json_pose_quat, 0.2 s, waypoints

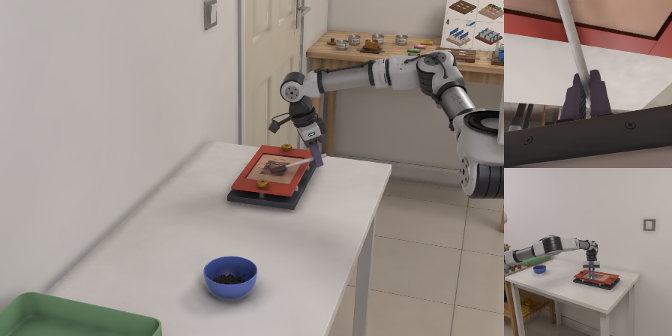R 676 -354 71, -28 -15 -95, 46 -89 0, 7. Base. Camera 276 1358 825, 30 -86 -41, -95 -33 0
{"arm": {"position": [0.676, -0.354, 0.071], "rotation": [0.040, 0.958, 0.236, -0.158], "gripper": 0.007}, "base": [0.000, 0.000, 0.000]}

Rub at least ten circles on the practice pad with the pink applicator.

{"arm": {"position": [0.699, -0.377, 0.071], "rotation": [0.041, 0.959, 0.235, -0.152], "gripper": 0.000}}
